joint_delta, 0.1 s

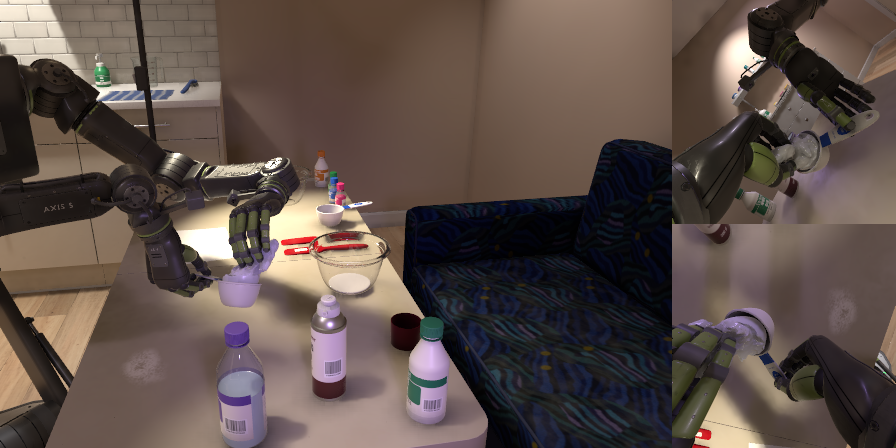R joints 70 -5 -78 60 71 -72 133, 515 189 833, -13 81 -57, 31 -51 -80, 0, tips 15 41 124, 20 55 125, 3 53 126, -13 48 121, -28 51 109. L joints 39 30 -12 65 101 -73 -93, 604 217 876, 45 -48 -75, -7 82 -57, 20, tips 15 -29 124, 21 -63 125, 4 -65 125, -13 -60 122, -28 -62 109. Torso joints 371. Camera 1226 -417 1292, -53 76 -37, 82 57 0

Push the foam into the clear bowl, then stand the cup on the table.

R500500500499500500499500t499520491i499486494m501494497r500499500l500500500 L508539501535491506551497t500498499i500500500m500502500r500501500l500501500
